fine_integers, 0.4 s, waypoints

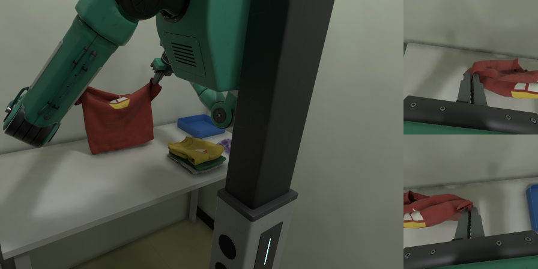R 633 -126 312, 56 13 -82, 12 -99 -7, 3. L 631 220 319, 59 -2 -81, -4 -100 0, 3. Base. Camera -491 524 603, 70 -60 -38, -62 -78 9
63298,-12597,31232,-28964,-1483,-9100,313,63109,22041,31886,29787,-658,9667,284,0,0,0

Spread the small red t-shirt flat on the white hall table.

63293,-12621,34989,-28975,-1466,-9092,0,63097,22048,35610,29786,-643,9673,0,0,-9,0
